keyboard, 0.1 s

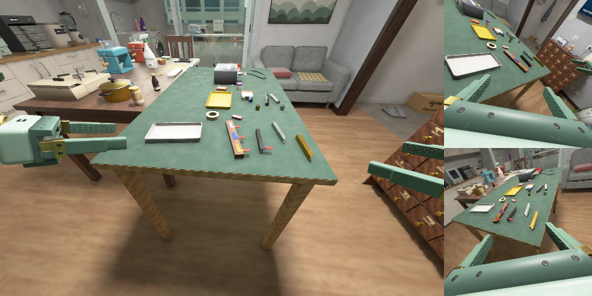R 305 183 183, -42 36 83, 90 2 44, 110. L -216 173 239, 74 37 56, 66 -22 -72, 110. Camera 340, 0 66 75, 100 0 0

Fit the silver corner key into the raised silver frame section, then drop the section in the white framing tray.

R> f16 w5 k1 L> d1 f16 w5 k1
